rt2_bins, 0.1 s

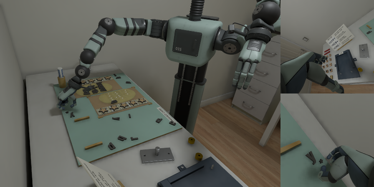R 632 -388 31, 0 0 -100, 89 -45 0, 15, tips 14 21 91, 14 59 92, 5 37 62, -8 34 55. L 505 295 347, 0 0 -100, -100 0 0, 81, tips 13 10 103, 18 -89 104, 3 -89 105, -11 -90 102. Base. Camera 1115 298 584, -75 -43 -50, -52 85 5

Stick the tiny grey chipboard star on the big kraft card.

0 129 128 128 128 128 127 209 128 128 128 128 128 128 128 128 128 128 128 128 128 128 128 128 128 128 0 128 128 128 128 128 128 128 128 128 128 128 128 128 128 128
